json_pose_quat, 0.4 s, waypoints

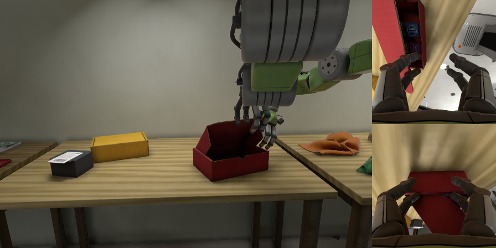R 592 -129 89, -2 38 -93, -100 -9 -1, 70, tips 19 -43 147, 18 43 147, -18 44 145, -18 -41 146. L 420 21 219, 10 1 -100, -99 -9 -10, 60, tips 19 38 146, 18 -37 147, -18 -37 147, -18 38 147. Base. Camera -239 434 402, 94 -27 -23, -28 -96 -3
{"right": {"position": [0.592, -0.129, 0.089], "rotation": [0.134, -0.723, 0.663, 0.140], "gripper": 0.070, "thumb": [0.019, -0.043, 0.147], "index": [0.018, 0.043, 0.147], "middle": [-0.018, 0.044, 0.145], "ring": [-0.018, -0.041, 0.146]}, "left": {"position": [0.420, 0.021, 0.219], "rotation": [0.037, -0.736, 0.675, -0.032], "gripper": 0.060, "thumb": [0.019, 0.038, 0.146], "index": [0.018, -0.037, 0.147], "middle": [-0.018, -0.037, 0.147], "ring": [-0.018, 0.038, 0.147]}, "base": [0.000, 0.000, 0.000]}

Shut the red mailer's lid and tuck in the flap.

{"right": {"position": [0.588, -0.129, 0.077], "rotation": [0.128, -0.724, 0.664, 0.140], "middle": [-0.018, 0.042, 0.147], "ring": [-0.018, -0.044, 0.147]}, "left": {"position": [0.424, 0.022, 0.180], "rotation": [0.032, -0.735, 0.677, -0.029], "gripper": 0.061, "index": [0.018, -0.038, 0.147], "middle": [-0.018, -0.039, 0.146]}}
